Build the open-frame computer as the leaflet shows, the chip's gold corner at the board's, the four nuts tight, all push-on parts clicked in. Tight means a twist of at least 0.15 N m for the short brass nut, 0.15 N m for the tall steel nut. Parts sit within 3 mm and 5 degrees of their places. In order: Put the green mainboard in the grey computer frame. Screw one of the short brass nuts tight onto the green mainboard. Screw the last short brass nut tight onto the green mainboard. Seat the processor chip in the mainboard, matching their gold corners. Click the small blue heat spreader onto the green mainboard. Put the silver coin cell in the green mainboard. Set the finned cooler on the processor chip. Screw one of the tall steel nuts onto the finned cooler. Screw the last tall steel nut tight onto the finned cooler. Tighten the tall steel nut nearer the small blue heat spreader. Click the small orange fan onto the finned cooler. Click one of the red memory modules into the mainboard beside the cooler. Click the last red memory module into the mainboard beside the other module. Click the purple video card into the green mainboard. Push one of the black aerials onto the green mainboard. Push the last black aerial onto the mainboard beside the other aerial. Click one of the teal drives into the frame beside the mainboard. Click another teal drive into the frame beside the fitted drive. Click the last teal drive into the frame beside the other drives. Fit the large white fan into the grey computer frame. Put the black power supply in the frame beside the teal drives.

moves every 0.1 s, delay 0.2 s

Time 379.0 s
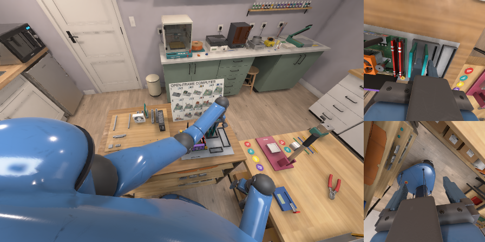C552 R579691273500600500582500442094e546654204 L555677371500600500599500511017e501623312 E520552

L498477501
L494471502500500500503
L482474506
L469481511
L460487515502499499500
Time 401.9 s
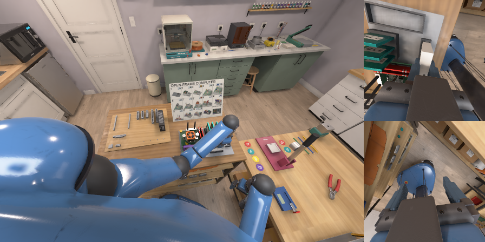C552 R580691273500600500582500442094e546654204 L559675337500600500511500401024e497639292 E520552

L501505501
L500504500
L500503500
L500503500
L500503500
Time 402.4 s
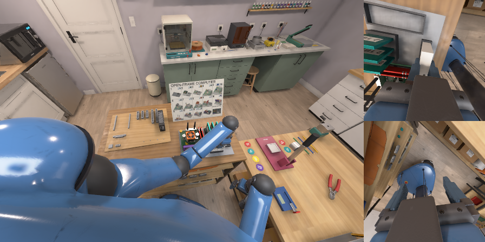C552 R580691273500600500582500442094e545654204 L559678338500600500511500401024e496639292 E520552

L499503500
L500502500
hold
hold
hold
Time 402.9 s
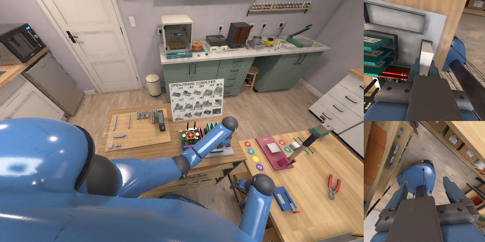C552 R580691273500600500582500442094e545654204 L559680338500600500511500401024e496640292 E520552

L499501499
L499503500
L500504500
L500505500
L500505500
L500504500
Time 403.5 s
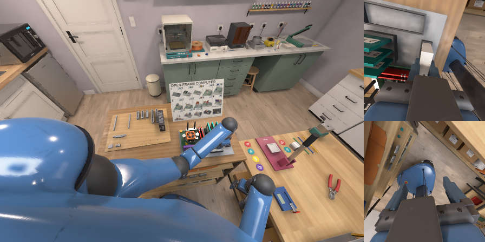C552 R580691273500600500582500442094e545654204 L559682338500600500511500401024e496640291 E520552

hold
hold
L500501499500500500511
hold
hold
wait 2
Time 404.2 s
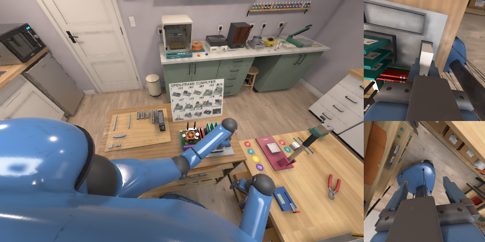C552 R580691273500600500582500442094e546654204 L559683337500600500511500401035e496640291 E520552

hold
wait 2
L500493500
L499485501501499499500
L498476502503499496500
L495471505504497493518
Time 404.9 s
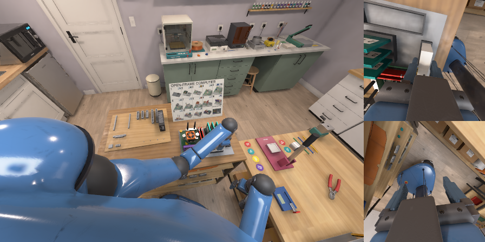C552 R580691273500600500582500442094e545654204 L559679338501600501512501401035e496640291 E520552

L484474512505492493500
L472481519505486493500
L463486524504482493500
L458488527504480493500
L457489527503479494500
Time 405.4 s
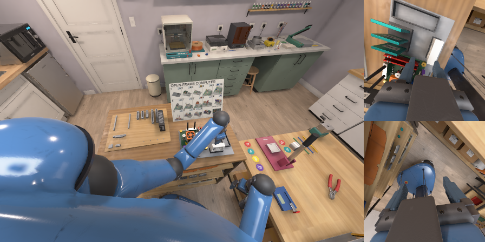C552 R580691273500600500582500442094e545654204 L547667346513599511532507405053e487644291 E520552

L457489527503479495500
L456489527502479496500
L456490528502479497500
L456492527501479497500
L455494527500478497500
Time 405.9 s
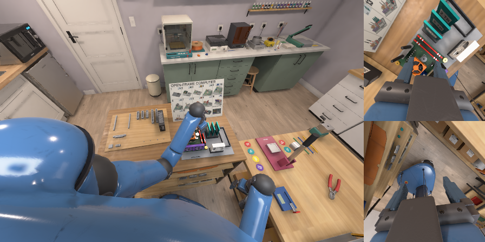C552 R580691273500600500582500442094e545654204 L520660363515596523570506429053e476648293 E520552

L454498527499479498500
L454502527498479499500
L454505526497479499500
L454507526496479499500
L455510525495479500500
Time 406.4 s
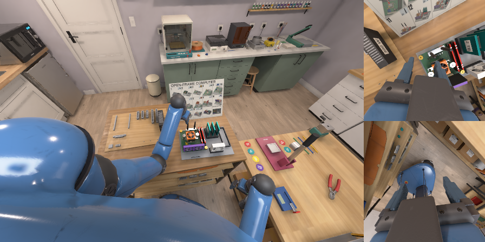C552 R580691273500600500582500442094e545654204 L494661378509597524593500463053e468647298 E520552

L455510525494479500500
L455510524493479500500
L456510523492479500500
L459511521492481501500
L465511518492484501500
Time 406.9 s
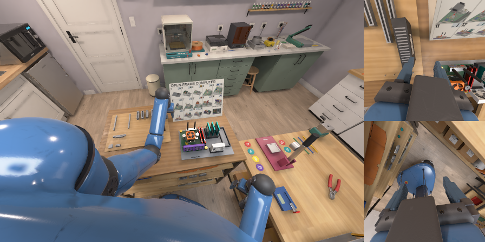C552 R580691273500600500582500442094e545654204 L472667390503599514600497500053e460642310 E520552

L478510511492489501500
L489508504492494501500
hold
L500500499499500500500
hold
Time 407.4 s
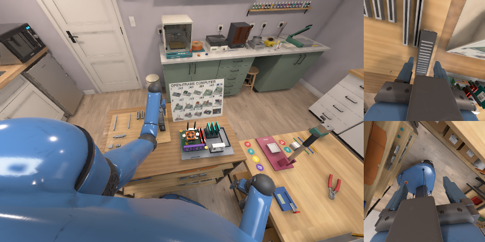C552 R580691273500600500582500442094e545654204 L461672395500600500598500518053e457635318 E520552

hold
L499507501
L499515501
L499520500
L500521500
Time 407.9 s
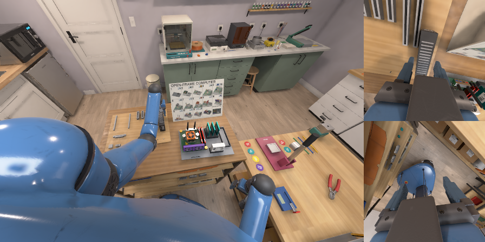C552 R580691273500600500582500442094e546654204 L460675395500600500598500518053e457636318 E520552

L500518500
L500514500
L500508499
hold
L500500500
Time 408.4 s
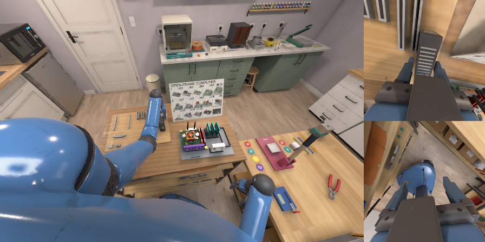C552 R580691273500600500582500442094e546654204 L460684395500600500598500518053e456637316 E520552

L500500500500500500460
L500499500500500500460
L500499500500500500460
hold
L500500500500500500460
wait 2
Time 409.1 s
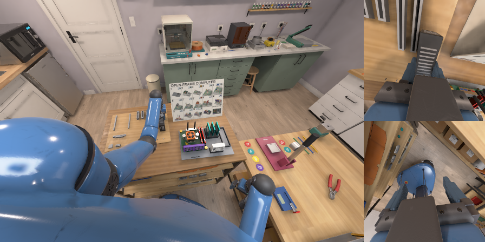C552 R580691273500600500582500442094e545654204 L460684395500600500598500518040e456637316 E520552

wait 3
L500493500
L500484500
L501471501503500500500
L503460500506500500500
L512457498510500499500
L523459497514500498500
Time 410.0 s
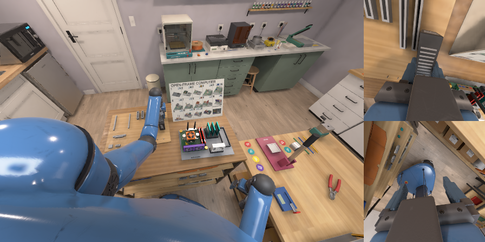C552 R580691273500600500582500442094e546654203 L461676395500600503598499518040e457637315 E520552

L534462494515501497500
L541464491514501497500
L544465491512501496500
L545465491511501495500
L545466489509501494500
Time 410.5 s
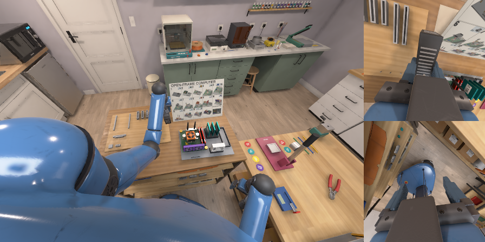C552 R580691273500600500582500442094e546654204 L477655392505596528598491516040e464641309 E520552

L546469488507502494500
L548476487504502495500
L551484486500502495500
L553493485498502496500
L553501484497502497500
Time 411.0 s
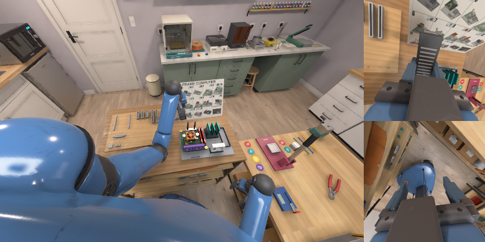C552 R580691273500600500582500442094e546654204 L507640386516591538597478511040e474640308 E520552

L553504483495502498500
L552505483494502499500
L551505483493502500500
L552505483492502501500
L551505483491501503500
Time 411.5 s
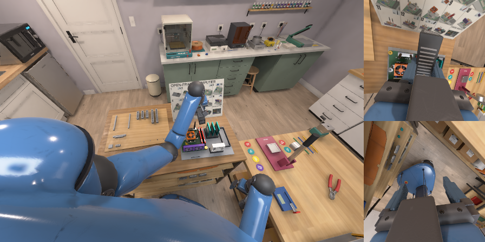C552 R580691273500600500582500442094e545654204 L536643377519594527597477511040e488635308 E520552

L551505482491501505500
L549505482490501508500
L546505483488501509500
L542506485490501509500
L536510487493501507500
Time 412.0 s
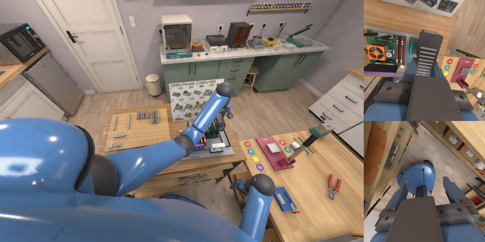C552 R579691273500600500582500442094e545654204 L564648367507600507599492512040e506619311 E520552

L525520491496501504500
L513527495
L504523498
L500515500
L499506500
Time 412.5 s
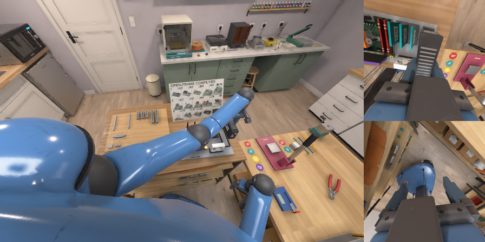C552 R579692273500600500582500442094e545654204 L576660363499600500599501511040e515607312 E520552

hold
hold
L499497500
L499498500
R499504499e500505500 L499502500e499506500
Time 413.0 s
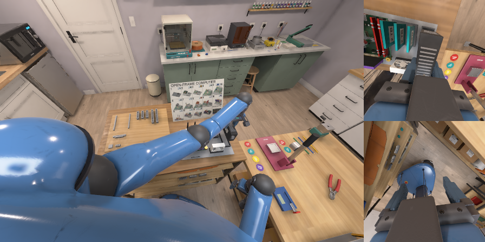C552 R579692273500600500582500442094e545654204 L577663363500600500599500511040e515608312 E520552

R499513499e500513500 L499510499e499515500
R500520499e500519500 L499517499e500520500
R500523500e500521500 L500520500e500521500
R500522500e500521500 L500520500e500521500
R499518499e500520500 L500516499e500520500
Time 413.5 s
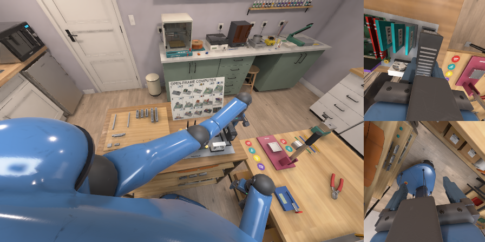C552 R580692273500600500582500442094e545654204 L577664363500600500599500511040e515608312 E520552

R499511499e500515501 L500508499e500515500
hold
hold
hold
hold
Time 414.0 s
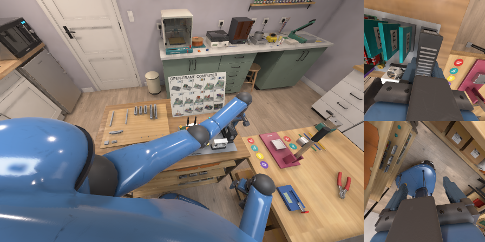C552 R579691273500600500582500442094e545654204 L577663363500600500599500511040e515608312 E520552

L500501500
L500504501
L500503501
L500501500
L500501499
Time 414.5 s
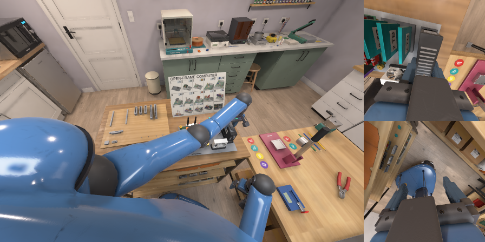C552 R579692273500600500582500442094e545654204 L577665363500600500599500511040e515607312 E520552

L499501499
L499500500
L500500500
hold
L500498499
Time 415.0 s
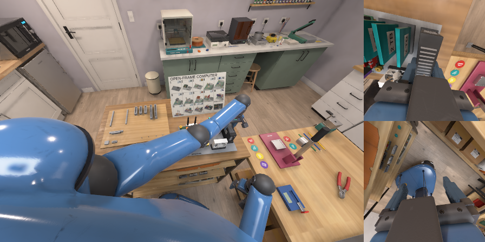C552 R579692273500600500582500442094e545654204 L577667364500600500599500511040e515607312 E520552

hold
hold
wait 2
L499496499
hold
hold
